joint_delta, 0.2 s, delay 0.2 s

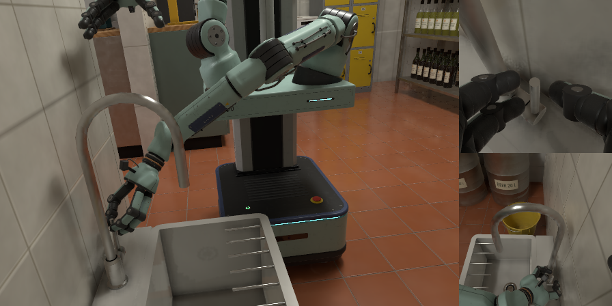R joints 59 -40 -2 144 46 51 -26, 348 -438 949, 83 -4 -56, -5 -100 -1, 152, tips 0 -92 177, 15 90 178, -15 90 178. L joints -39 107 37 58 53 -45 19, 479 -528 460, 51 -57 -64, -74 -67 0, 25, tips 0 25 176, 15 -24 178, -15 -22 178. Torso joints 271. Camera 1259 -252 957, -92 5 -39, 9 99 -8

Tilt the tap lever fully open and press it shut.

R500500500500500500500500 L498503499493499505497488t500494500i500506500m500508500
